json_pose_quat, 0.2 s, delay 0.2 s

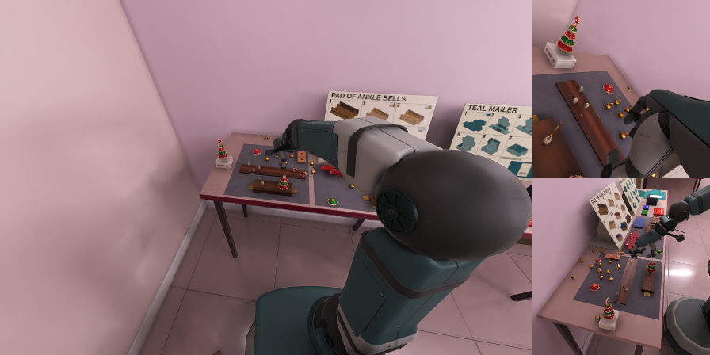R 565 124 116, 5 1 -100, 98 21 5, 28, tips 16 18 108, 16 78 108, 6 43 74. Base. Camera 21 173 579, 70 0 -71, 0 -100 0
{"arm": {"position": [0.565, 0.124, 0.116], "rotation": [0.016, 0.628, 0.778, 0.019], "gripper": 0.028, "thumb": [0.016, 0.018, 0.108], "index": [0.016, 0.078, 0.108], "middle": [0.006, 0.043, 0.074]}, "base": [0.000, 0.000, 0.000]}

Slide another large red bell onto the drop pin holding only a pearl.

{"arm": {"position": [0.658, 0.166, 0.091], "rotation": [0.008, 0.615, 0.789, 0.012], "gripper": 0.031, "thumb": [0.015, 0.015, 0.108], "index": [0.016, 0.079, 0.108], "middle": [0.006, 0.044, 0.074]}}
